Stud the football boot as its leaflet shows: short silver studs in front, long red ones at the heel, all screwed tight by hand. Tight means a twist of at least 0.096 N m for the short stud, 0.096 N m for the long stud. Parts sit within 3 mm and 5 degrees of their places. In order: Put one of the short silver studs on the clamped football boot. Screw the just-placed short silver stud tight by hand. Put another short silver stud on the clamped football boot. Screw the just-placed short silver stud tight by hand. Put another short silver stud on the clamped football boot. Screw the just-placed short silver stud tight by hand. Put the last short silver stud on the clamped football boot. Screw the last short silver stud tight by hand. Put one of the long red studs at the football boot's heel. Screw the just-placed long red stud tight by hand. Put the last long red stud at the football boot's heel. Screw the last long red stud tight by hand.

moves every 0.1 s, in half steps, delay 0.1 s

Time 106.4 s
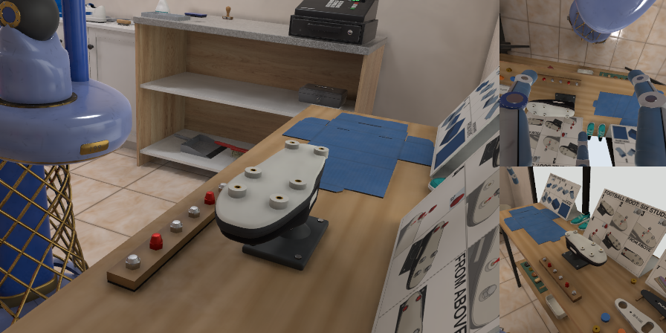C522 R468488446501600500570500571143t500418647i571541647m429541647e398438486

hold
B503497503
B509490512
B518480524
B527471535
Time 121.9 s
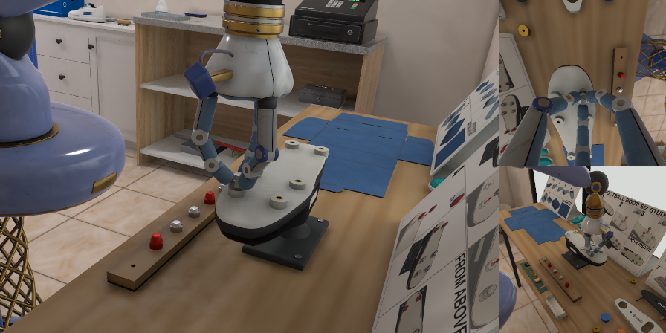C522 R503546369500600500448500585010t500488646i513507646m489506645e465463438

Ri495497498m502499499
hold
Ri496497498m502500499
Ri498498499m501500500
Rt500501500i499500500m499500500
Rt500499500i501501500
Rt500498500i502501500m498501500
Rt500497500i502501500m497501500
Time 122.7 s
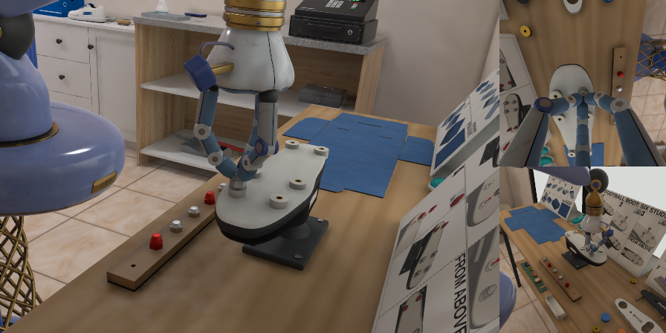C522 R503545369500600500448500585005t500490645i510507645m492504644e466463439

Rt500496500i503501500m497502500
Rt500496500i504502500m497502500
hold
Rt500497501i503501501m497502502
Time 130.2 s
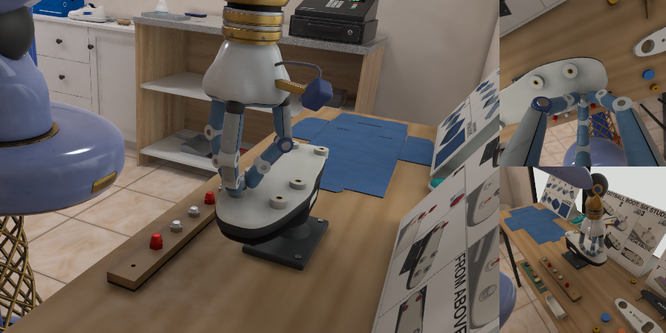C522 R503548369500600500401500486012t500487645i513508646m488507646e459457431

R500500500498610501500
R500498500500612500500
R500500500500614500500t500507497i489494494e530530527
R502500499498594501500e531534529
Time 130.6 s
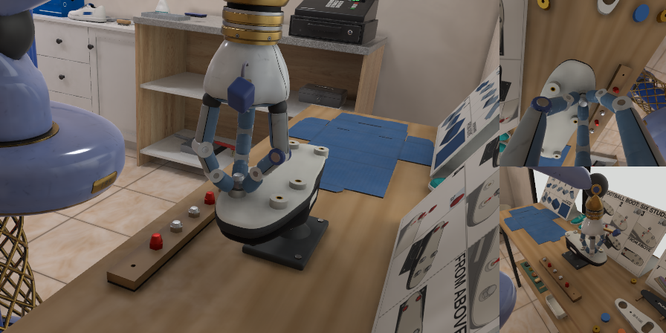C522 R503548369500600500423500564012t500486646i514507646m489507646e463461436

R503498500498552501500
hold
R500498500m508493495
hold
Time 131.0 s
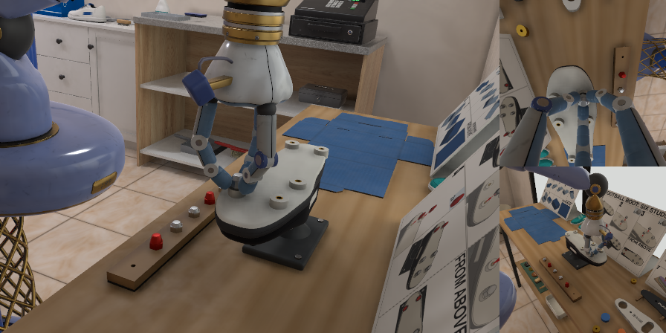C522 R503548369500600500449500586012t500486646i514507646m489507646e468465440

Rt500505498i493497497m505496497
Rt500501500i499499500m501500500
Rt500499500i501500500m500501500
Rt500499500i501501500m499501500
R500500500t500498499i501501499m498501499
Rt500497499i502501499m498501499
Rt500498500m498501500
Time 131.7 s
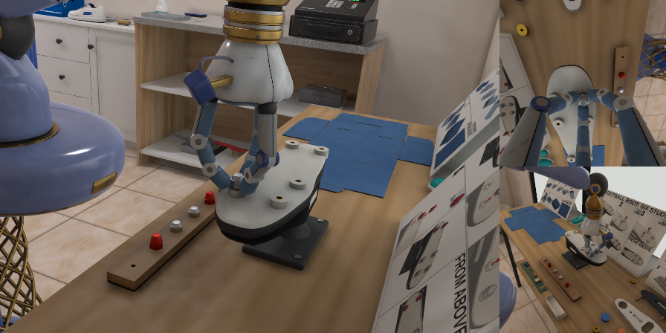C522 R503548369500600500448500585017t500484646i516508647m488508646e468465439

hold
R500500500500482500500t500499501m497501501
R500498500500440500500i500501500
R499498498502404499500t500499500
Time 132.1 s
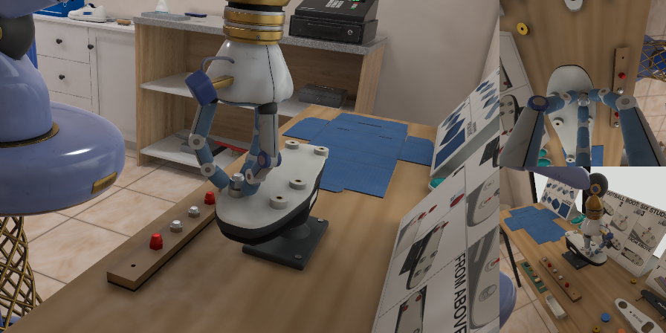C522 R503548369500600500444500583021t500482646i518508646m486509646e467465439

R497498500502390499500t500499500
R500496500500388500500e478478482
R501496502500388500500m499500500
R500498500502388499500
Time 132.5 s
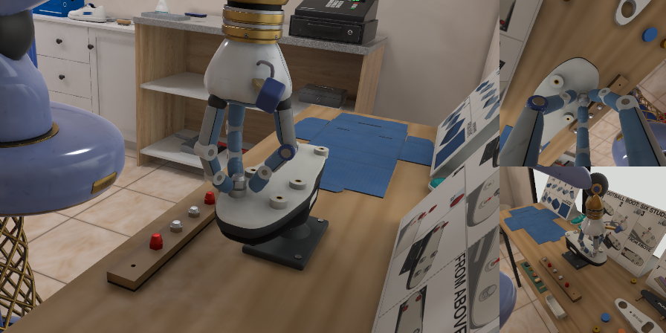C522 R503548369500600500402500520023t500481647i517509646m484510646e462460435

R499498498502388499500
R500498500502388499500
R500500500502388499500
R500500500502390499500
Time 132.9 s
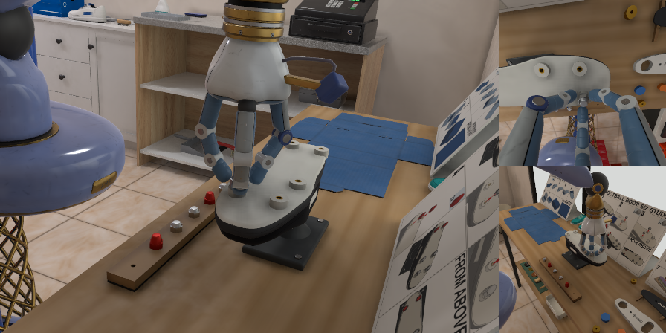C522 R503548369500600500420500441023t500481647i517509646m483509646e457456429

R498498501500388500500
R498498501500388500500
R500500500502388499500e486494483
R502500499502388499500
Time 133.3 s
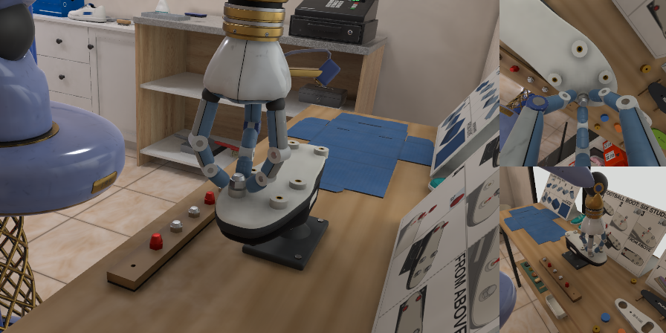C522 R503547369500600500490499400023t500481647i517509646m483509646e453453425

R500500500502388499500
R500498500502390499500
R500500500500388500500
R500500500500388500500
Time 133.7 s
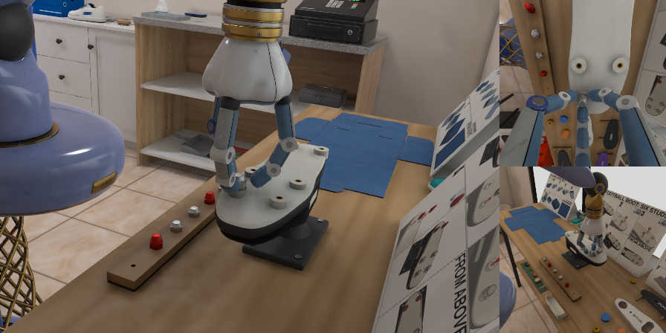C522 R503547369500600500567500426023t500481647i517509646m483509646e449452421

R500500500501388502500
R499498498503388500500
R500500500502388499500
R500500500502388499500
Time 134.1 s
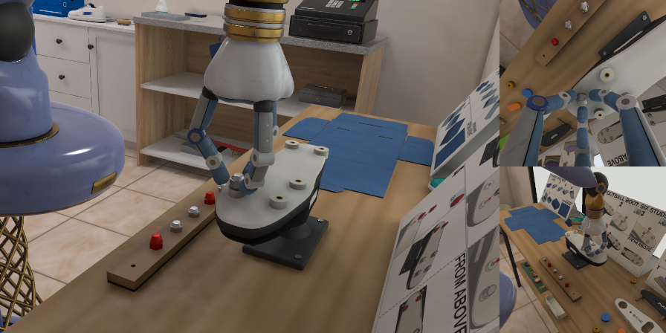C522 R503547369500600500600500500023t500481647i517509646m483509646e447451416

R500500500500390500500
R500500500500388500500
R498500501500388500500e492498491
R500500500502388499500
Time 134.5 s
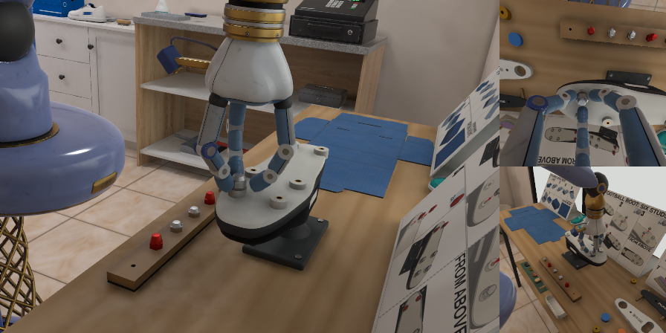C522 R503548369500600500567500574023t500481647i517509646m483509646e444451413

R500502500502388499500
R499502498500388500500
R500502500500388500500
R500500500502404499500
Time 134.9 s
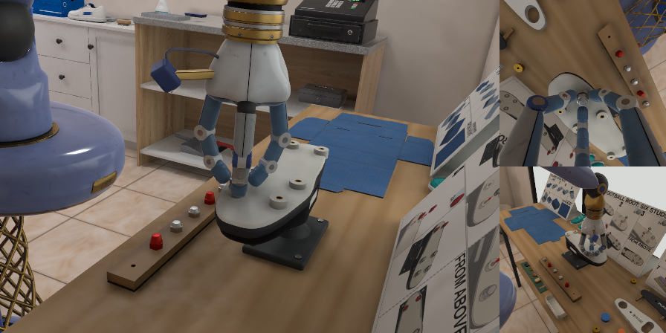C522 R503548369500600500489500599023t500481647i517509646m483509646e442450410

R500500500502448499500
R500500500500484500500
hold
hold
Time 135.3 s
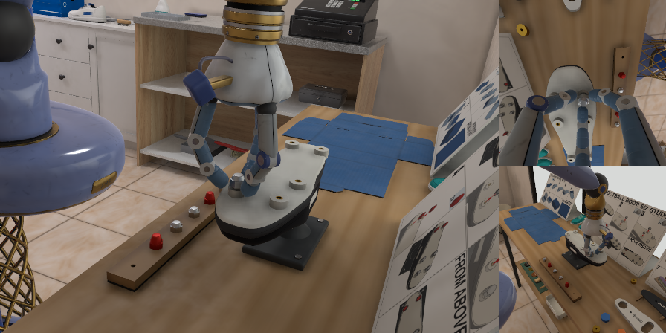C522 R503548369500600500448500585023t500481647i517509646m483509646e441451408

Rt500504500i497499500m504498500
Rt500505500
Rt500505500i496498500m504498500
Rt500505500i496498500m504498500
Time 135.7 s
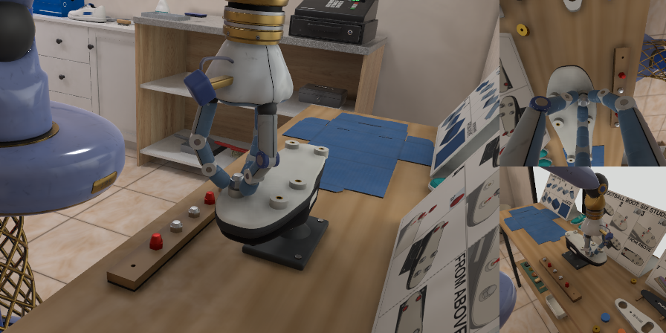C522 R503548369500600500448500585017t500485647i515509646m486508647e441451408

Rt500501500i501500500m504498500
Rt500501500i499500500m501500500
Rt500505497i495497497m504497497
Rt500508496i490495495m507495495
R498500501500518500500i491495496
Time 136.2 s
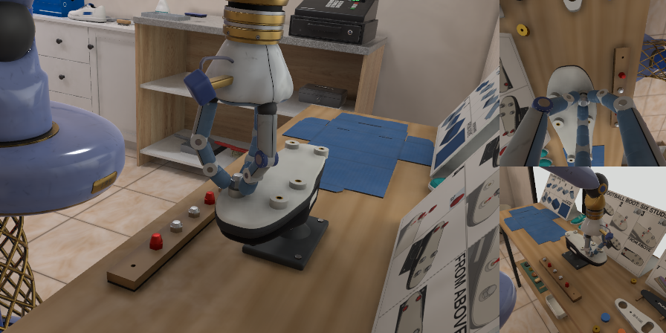C522 R503548369500600500448500585014t500486647i514508646m488507646e441451408

R498498501500560500500t500506497
R498498501500596500500m507496497
R498498501498610501500t500508497m508496496
R498498501498612501500t500509496i491495495m509496495
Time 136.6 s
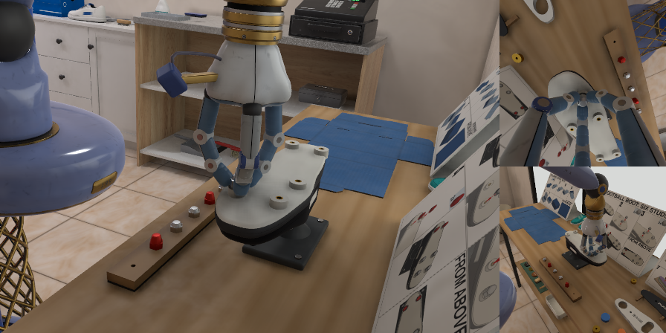C522 R503548369500600500495500600013t500486647i513507646m488506646e441451409

R500500500498614501500t500510495i490495495m511495494
R500500503500612500500e515502522
R500498503500612500500
R500498503500612500500t500509496
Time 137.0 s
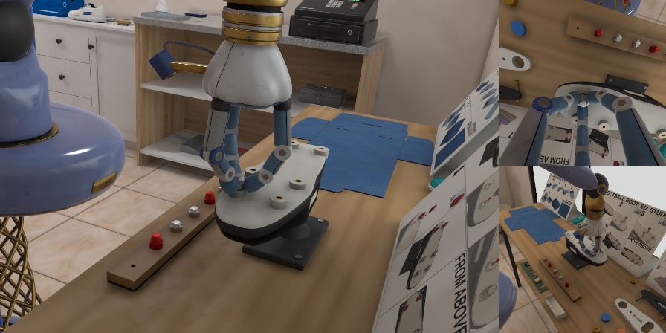C522 R503548369500600500571500570012t500486647i513507646m488506646e444451413

R500498503498612501500
R500498503498612501500
R501498502500612500500
R501498502500612500500
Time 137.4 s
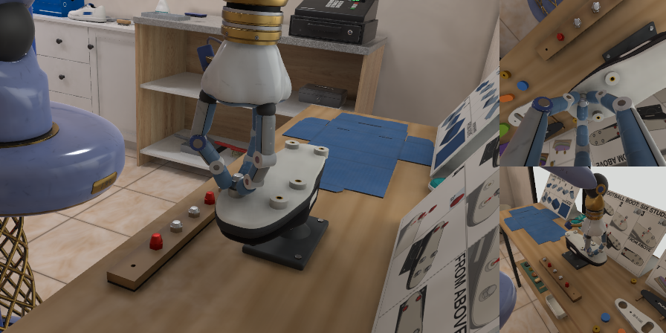C522 R503548369500600500600500494012t500486647i513507646m488506646e447451417

R503498503500612500500
R503498503500612500500
R501498502498612501500t500510495i492494495
R501498502498612501500e520506525
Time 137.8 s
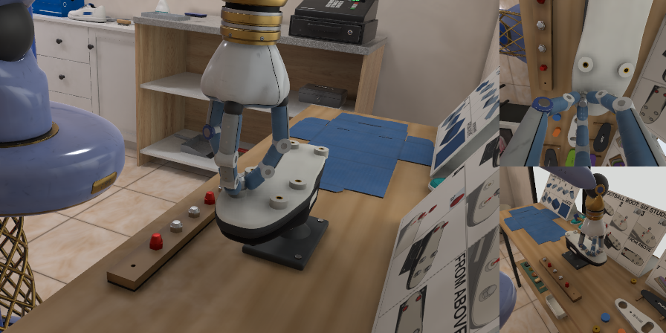C522 R503548369500600500562500422012t500487647i513508646m488506646e449452420

R501498502498612501500
R503498500497612500500
R503498500497612500500
R503498500499612498500
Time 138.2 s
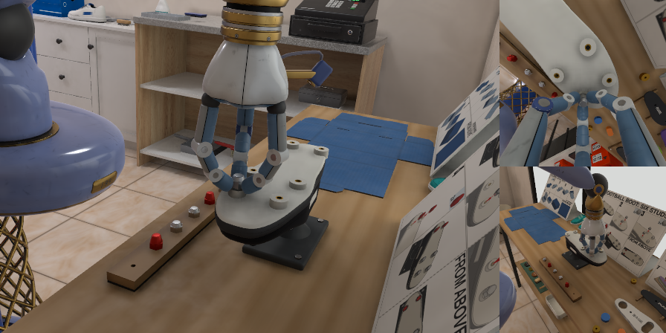C522 R503548369500600500484500401012t500487646i513507646m488507646e453453425

R502498499500612500500
R502498499500612500500
R502498499498612501500e524518527
R502498499498612501500
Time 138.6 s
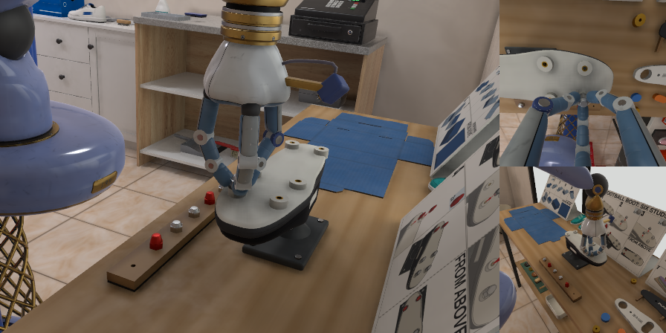C522 R503548369500600500416500446012t500487646i513508646m488507646e457456429

R502498499498612501500
R499498498498612501500
R499498498498612501500
R499498498498612501500i490493495m510493494
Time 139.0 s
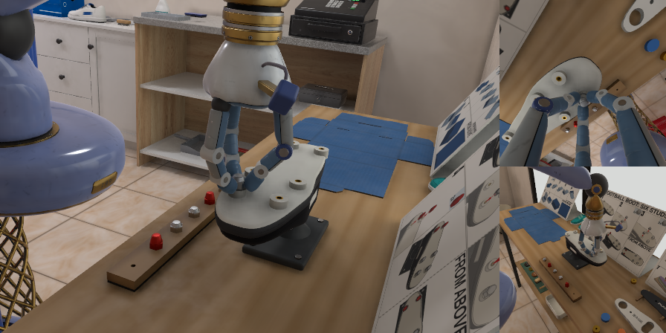C522 R503548369500600500404500527012t500487646i514507646m489507646e462460434

R499498498498612501500
R499498498500594500500e525526521
R498498501500552500500
hold
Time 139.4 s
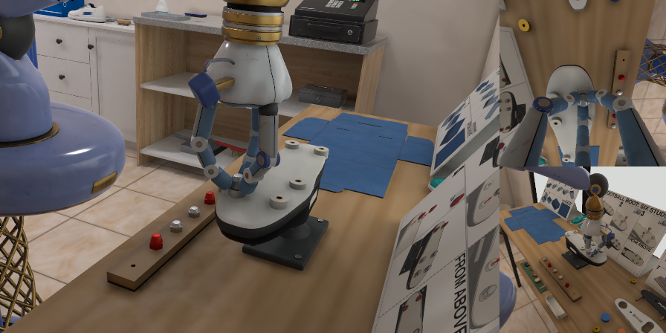C522 R503548369500600500446500584012t500487646i513507646m488507646e467465439

Rt500506497i493496496m506495496
Rt500507497i492496496m508495496
Rt500505498i495497498m505497498
Rt500501500i499499500m501500500
Rt500500499i501500500m500501500
Rt500499500i501501500m499501500
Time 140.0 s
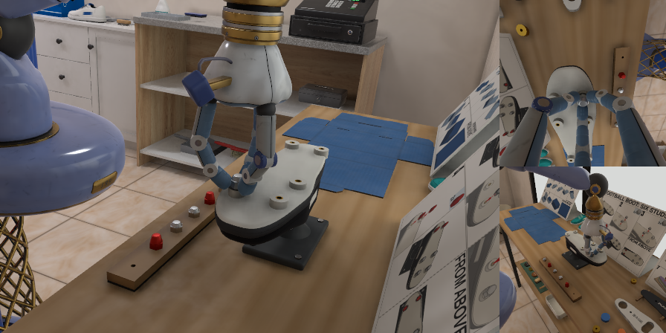C522 R503548369500600500448500585014t500485647i514507647m487507647e468466440

R499500498t500499499i502501499m498501499
Rt500498499i502501499m498501499
R500500500t500497500i502501500m498501500
Rt500498500
R500500500500484500500t500498500m498501500
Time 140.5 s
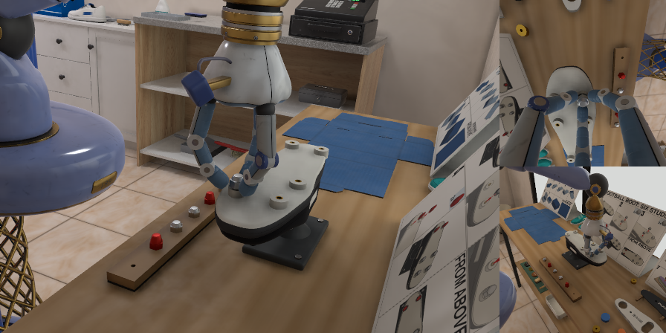C522 R503548369500600500448500585020t500482646i516509646m485508646e468466440

R500498500500440500500
R500496500500404500500i500501500m499501500
R500496500502390499500
R500498500502388499500
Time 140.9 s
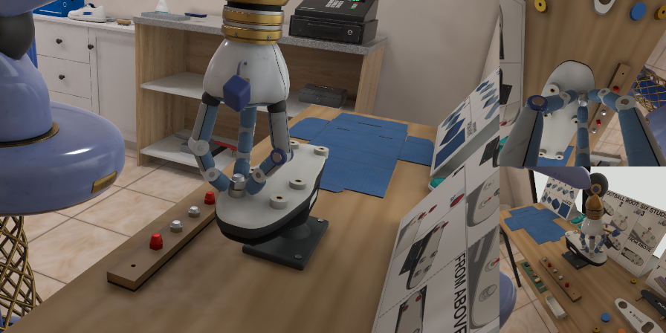C522 R503548369500600500413500550022t500481646i517509646m484509646e465463437

R500498500502388499500
R500498500500388500500
R500498500499388498500
R500498500502388499500
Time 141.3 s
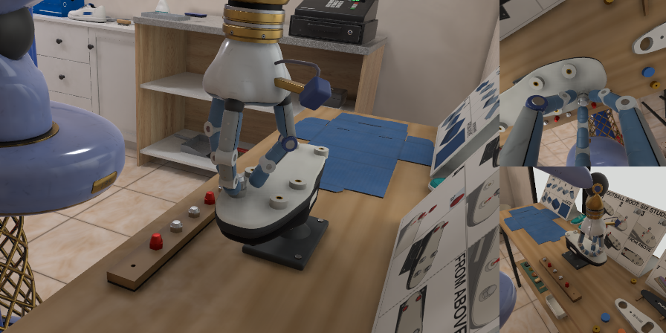C522 R503548369499600500405499468023t500481646i517510646m484509646e460458432

R500498500502388499500
R500498500502388499500e483490483
R498500501502388499500
R500500500500388500500
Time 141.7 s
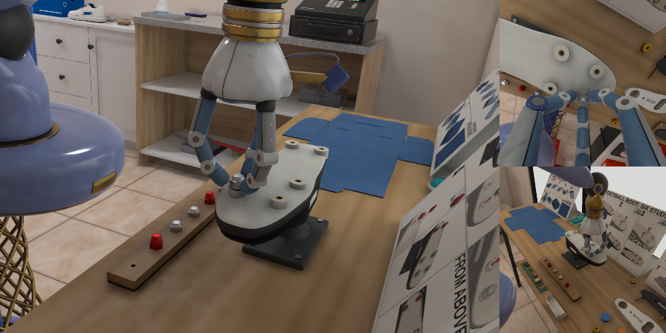C522 R503548369500600500460500408023t500481646i517510646m484509646e455454427

R500500500500388500500
R500498500502388499500
R500500500503388500500
R500500500502388499500
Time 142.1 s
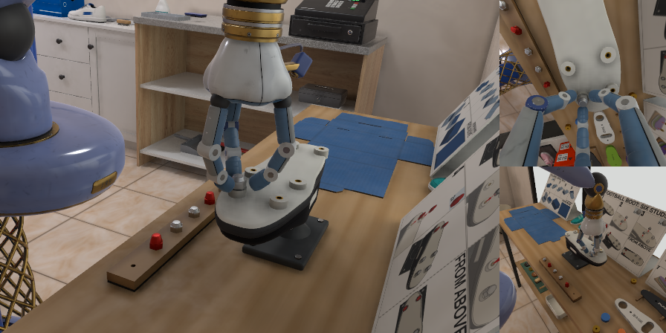C522 R503548369500600500541500409023t500481646i517510646m484509646e451452423

R500500500502388499500
R500498500500388500500
R500498500500388500500
R500500500500388500500
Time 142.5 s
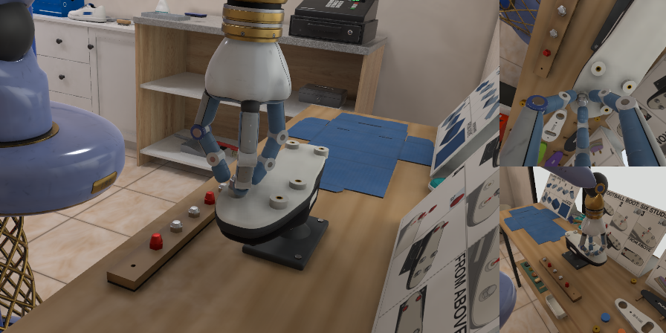C522 R503548369500600500595500470023t500481646i517510646m484509646e448451419

R499500498503388500500
R500500500503388500500
R500500500500388500500
R498500501500388500500e492498491
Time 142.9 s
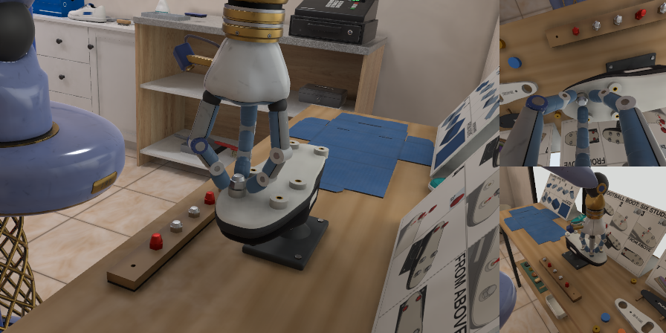C522 R503548369500600500586500550023t500481646i517510646m484509646e445451414

R500500500502388499500
R500500500502388499500
R499500498500388500500
R500502500500388500500
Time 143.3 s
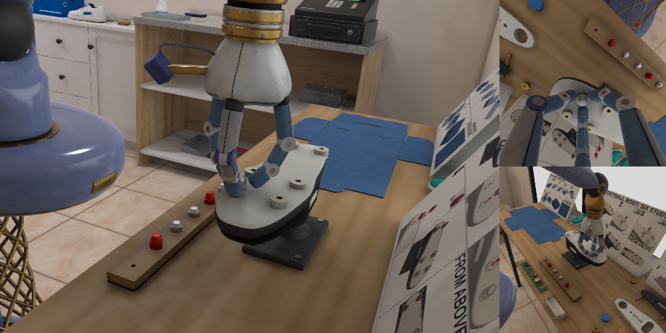C522 R503548369500600500520500598023t500481646i517510646m484509646e443450412

R501502502502388499500
R500502500502406499500
R500500500500448500500
R500500500
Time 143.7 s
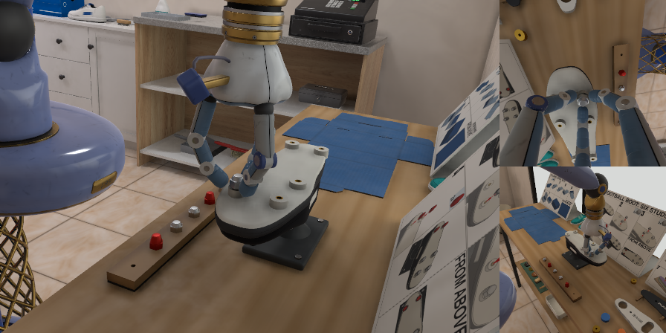C522 R503548369500600500450500587023t500481646i517510646m484509646e441451408

hold
hold
Rt500504500i497498500m503498500
Rm504498500
Rt500504500i496498500m504498500
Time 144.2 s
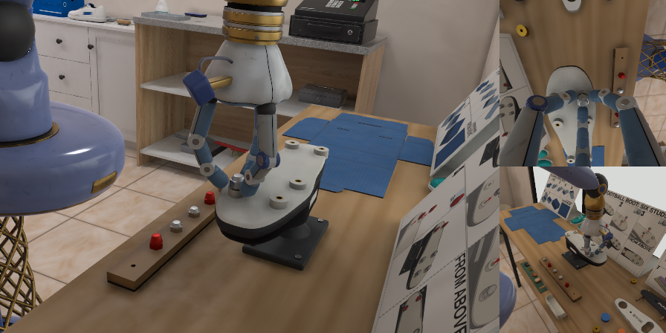C522 R503548369500600500448500585021t500482646i516509646m484509646e441451408

Rt500504500i496498500m504498500
Rt500499500i501500500m504498500
Rt500501499i498498499m502499499
Rt500507497i490494495m508495495
Rt500511495i485492492m513492492
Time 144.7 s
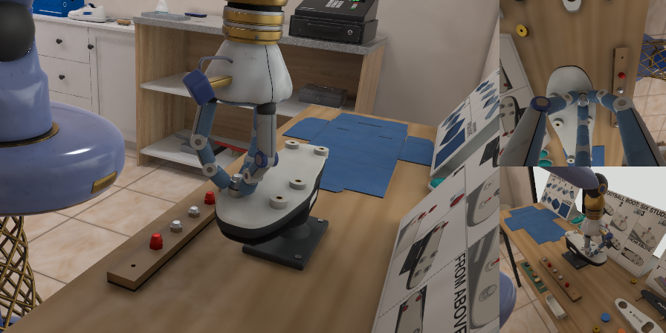C522 R503548369500600500448500585015t500484646i514508647m488507647e441451408

R500500500500516500500
R500500500500560500500i487493493
R500498500500596500500m512493493
R500498500500610500500t500511495i486492492m514492492
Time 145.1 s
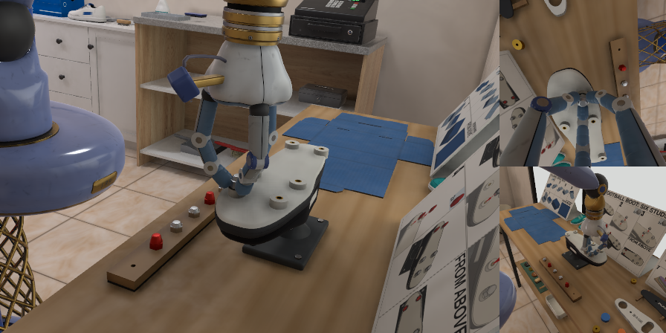C522 R503548369500600500475500597012t500486646i513507646m489506646e441451408

R500498500498612501500t500513494i484491490m515491490
R500498500498612501500t500514493i482490489m517490489e515500522
R498500501498612501500
R498498501500612500500
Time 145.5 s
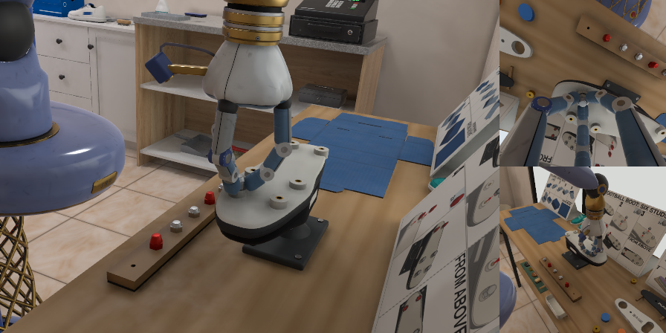C522 R503548369500600500555500583011t500486646i512507646m489506646e444451412

R498498501500612500500
R498498501498612501500
R500498503498612501500
R500498503500612500500
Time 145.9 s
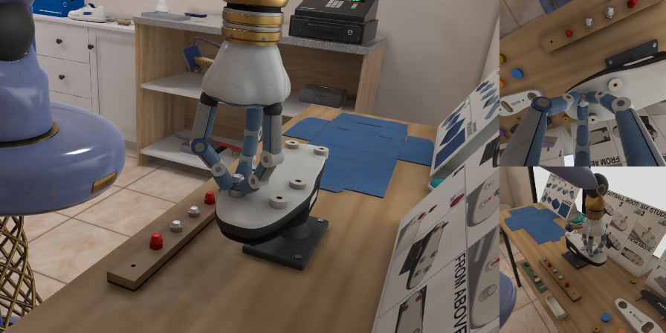C522 R503548369500600500599500515011t500486646i512507646m489506646e446451416

R500498503500612500500
R500498503498612501500
R501498502498610501500e517506525
R501498502500610500500
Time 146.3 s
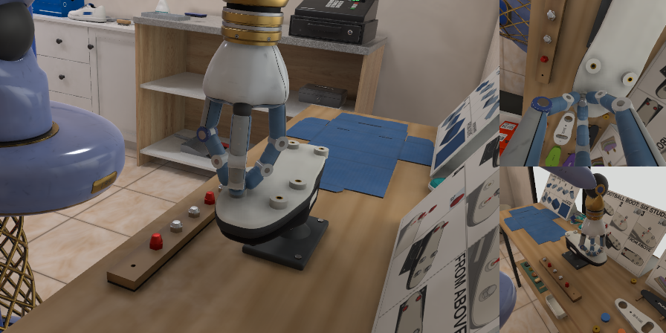C522 R503548369500600500577500436011t500486646i512507646m489506646e449451419

R501498502500612500500
R501498502500614500500
R501498502498612501500
R501498502498610501500
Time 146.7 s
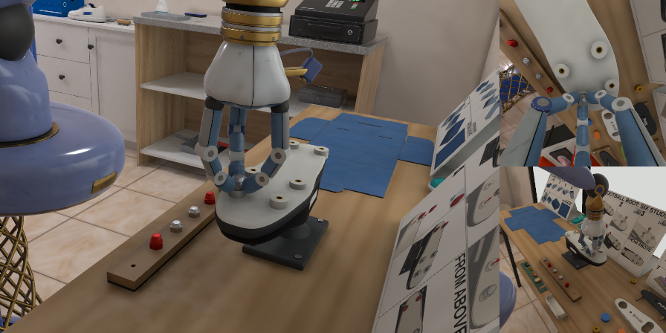C522 R503548369500600500504500400011t500486646i512507646m489506646e452453423

R501498502498612501500
R501498502497612500500e521512527
R501498502497612500500
R500498500500612500500
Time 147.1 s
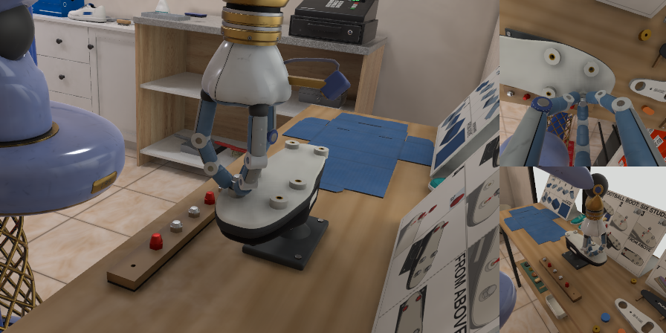C522 R503548369500600500429500430011t500487646i512507646m489507646e456455428

R502498499500606500500
R502498499498592501500
R500498500498576501500
R500498500500562500500
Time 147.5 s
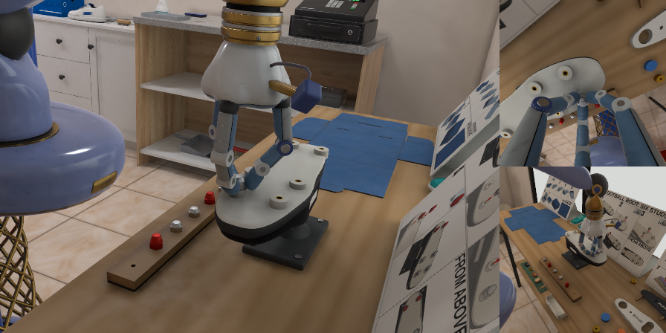C522 R503548369500600500400500496011t500487646i512507646m489507646e460458433

R500498500500552500500
R500498500500546500500t499512493i484491490m516491490e514514514
R500498500500542500500t499509495i488493493m512494493
R500498500498536501500t499509495
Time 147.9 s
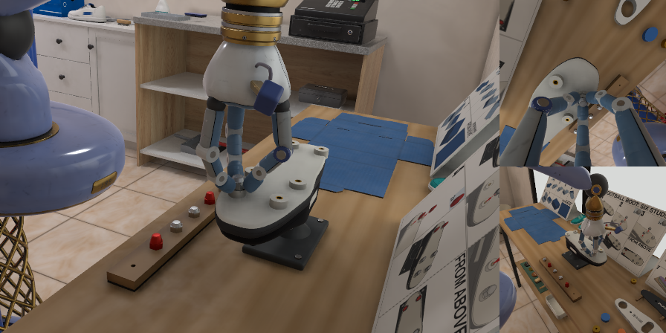C522 R503549369500600500406500534011t500487646i512507646m489507646e463461435

R500498500498532501500t499509495
R500498500500530500500t499509495
R500498500500528500500
R499498498500528500500
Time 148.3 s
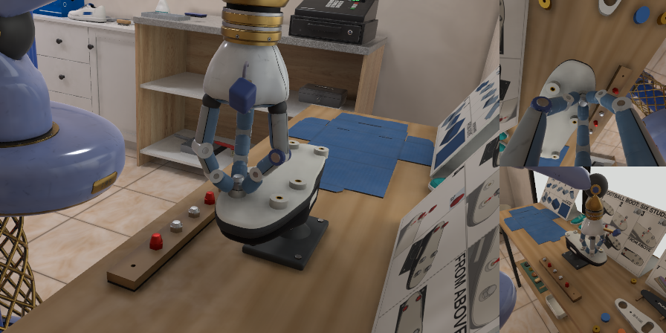C522 R503549369500600500417500556012t500486646i513507646m489507646e465463437

R500498500500528500500
R500498500500526500500
R500498500500522500500
R500498500500520500500
